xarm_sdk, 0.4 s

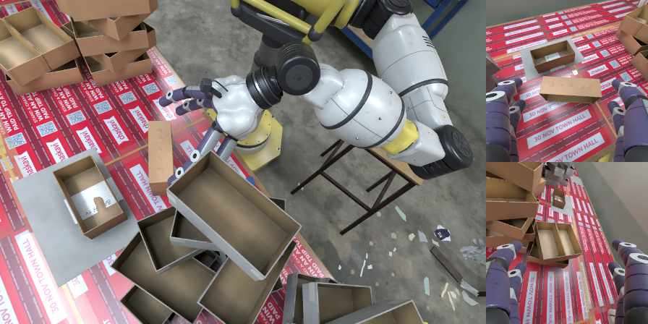R 616 -666 258, 62 55 -56, 78 -45 43, 202, tips 29 -117 235, 29 116 235, -29 116 235, -29 -116 235. L 765 38 150, 48 -52 -70, -75 -66 -2, 202, tips 30 117 235, 29 -116 235, -29 -117 234, -29 117 235. Camera 1055 262 762, -47 -8 -88, -48 86 18
right.set_servo_cartesian([616.0, -666.4, 257.9, 142.4, -45.3, 89.0])
right.set_gripper_position(850)
right.move_thumb(29.5, -116.6, 234.7)
right.move_index(29.5, 116.4, 234.7)
right.move_middle(-29.5, 116.4, 234.7)
right.move_ring(-29.5, -116.4, 234.7)
left.set_servo_cartesian([765.0, 38.1, 149.9, -178.4, -45.5, -49.6])
left.set_gripper_position(850)
left.move_thumb(29.5, 116.8, 234.9)
left.move_index(29.5, -116.4, 235.0)
left.move_middle(-29.5, -116.6, 234.5)
left.move_ring(-29.5, 116.6, 234.9)

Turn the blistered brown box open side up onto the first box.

right.set_servo_cartesian([616.3, -666.4, 257.8, 142.9, -45.1, 88.7])
left.set_servo_cartesian([744.5, 53.3, 135.4, -180.1, -44.7, -51.3])
left.move_thumb(29.5, 116.3, 235.7)
left.move_index(29.5, -115.9, 235.1)
left.move_middle(-29.5, -116.7, 234.2)
